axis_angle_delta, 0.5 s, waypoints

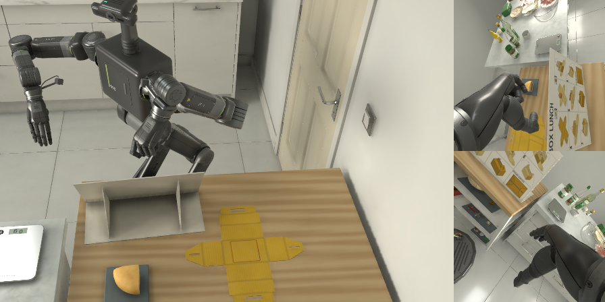R 360 -99 121, 0 0 -100, 42 91 0, 96, tips 15 -12 123, 21 106 124, 4 106 125, -13 107 122, -28 104 102. L 293 484 393, -20 -3 -98, -98 3 20, 31, tips 15 -14 112, 16 -76 108, 6 -44 74, -10 -40 66, -22 -39 60. Base. Camera 959 1409 1466, -54 -49 -69, -71 71 5

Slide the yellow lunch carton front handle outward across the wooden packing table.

right position: 0.0 0.0 0.0; rotation: -0.76 0.64 0.07 0.1; thumb: 0.0 0.0 0.0; ring: 0.0 0.0 0.0
left position: -9.3 16.0 -6.6; rotation: -0.09 0.97 -0.21 11.0; gripper: 3.0; thumb: 0.1 -0.2 -0.5; index: 0.0 0.0 0.0; middle: 0.0 0.0 -0.1; ring: 0.1 0.0 0.0; little: 0.1 0.0 0.0
base: 0.0 0.0 0.0
